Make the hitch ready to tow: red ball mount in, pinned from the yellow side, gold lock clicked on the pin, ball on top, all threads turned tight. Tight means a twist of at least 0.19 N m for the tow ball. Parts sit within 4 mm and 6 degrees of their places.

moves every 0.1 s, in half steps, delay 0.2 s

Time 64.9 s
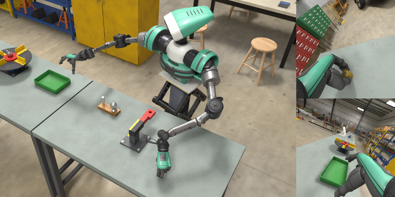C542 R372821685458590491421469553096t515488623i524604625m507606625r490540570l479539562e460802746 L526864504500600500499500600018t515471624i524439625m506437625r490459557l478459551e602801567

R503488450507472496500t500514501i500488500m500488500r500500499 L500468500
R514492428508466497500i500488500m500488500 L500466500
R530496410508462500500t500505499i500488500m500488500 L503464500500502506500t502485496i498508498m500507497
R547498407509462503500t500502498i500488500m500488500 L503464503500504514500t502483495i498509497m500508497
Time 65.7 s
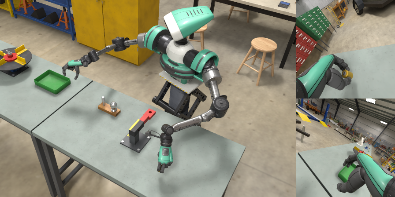C542 R386820657465592484407466510053t515510624i524577626m506577626r490540566l479539559e459806739 L526851506484599501505500600018t515471624i524439625m507437625r490457556l478458551e613797567

R596518448507470496500t501515498i499491498m500490497r500500499l500500499 L498476537504514537500
R598518452507472493500t500501500i500499500m500498500r500499500l501500500 L500478538504514537500
R601522458510472490500t500504500r500499500 L500482541505514535500
R602524465510472487500r500500501l500500501e500506494 L498484542507512537500
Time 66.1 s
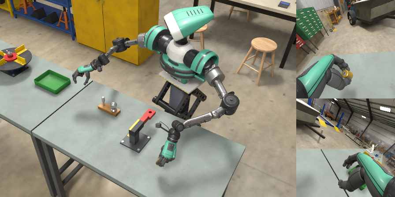C542 R406823645471594481406468488034t516521624i523570624m506571624r490540566l479539559e460808739 L525845513459591506514500599018t515471624i524439625m507437625r490457556l478458551e626794570

R601526472514472483500e498504493 L494486544508512535500
R593530478518472481500t500501500 L493490545508514535500
R577532483519474480500 L493490545508514535500
R562534487521478478500 L493494545511514535500
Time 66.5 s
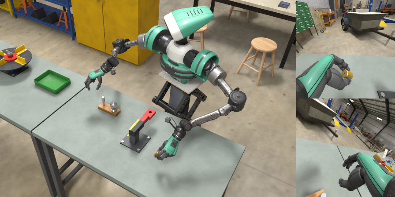C542 R425828639482597485407478469040t515519624i524573625m506574625r490540567l478539560e460809738 L523842521441580513522500598018t515471624i524439625m507437625r490457556l478458551e634791573

R538528492517484483500 L491496547511514535500
R518522495514490488500 L490498546511512535500
R507514498510494493500 L488498547511512535500
R503508500506496494500 L486498547512514534500
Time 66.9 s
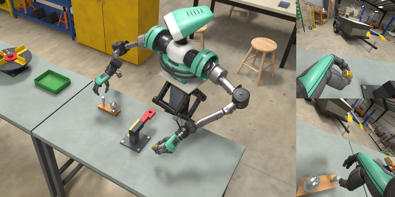C542 R437835637497600497411496454039t515520624i524573625m506574625r490540567l478539560e459811733 L521841532423558526532500595018t515471624i524439625m507437625r490457556l478458551e640789576

L484502548514514532500
L481504549515514534500
L480508547515514534500
L477510544515512534500
